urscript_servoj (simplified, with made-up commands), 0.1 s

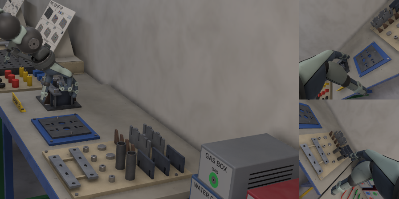R joints 160 -17 -58 117 -57 -19 -6, 441 -333 1186, 0 0 -100, 100 0 0, 81, tips 13 -11 103, 20 89 104, 5 90 105, -9 34 56. L joints 151 16 43 98 48 -17 -11, 547 121 1173, 0 0 -100, -100 0 0, 81, tips 13 11 103, 20 -89 104, 5 -89 105, -8 -34 55. Torso joints 761. Base. Camera -245 -1464 1645, 64 69 -33, 75 -66 7
right: servoj([2.7898, -0.2902, -1.0051, 2.0342, -0.9921, -0.3278, -0.1118])
right: rq_move(0)
right: set_thumb([0.013, -0.011, 0.103])
right: set_index([0.020, 0.089, 0.104])
right: set_middle([0.005, 0.090, 0.105])
right: set_ring([-0.009, 0.034, 0.056])
left: servoj([2.6317, 0.2862, 0.7577, 1.7137, 0.8418, -0.3033, -0.1958])
left: rq_move(0)
left: set_thumb([0.013, 0.011, 0.103])
left: set_index([0.020, -0.089, 0.104])
left: set_middle([0.005, -0.089, 0.105])
left: set_ring([-0.008, -0.034, 0.055])
set_torso([0.761])
set_base([0.000, 0.000, 0.0000])

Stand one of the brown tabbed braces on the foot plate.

right: servoj([2.7771, -0.2843, -0.9970, 2.0181, -0.9880, -0.3250, -0.1010])
right: set_thumb([0.013, -0.010, 0.103])
right: set_ring([-0.009, 0.034, 0.055])
left: servoj([2.6172, 0.2782, 0.7531, 1.6927, 0.8371, -0.3075, -0.2039])
left: set_thumb([0.013, 0.010, 0.103])
left: set_ring([-0.009, -0.033, 0.056])
set_base([0.019, 0.000, -0.0191])
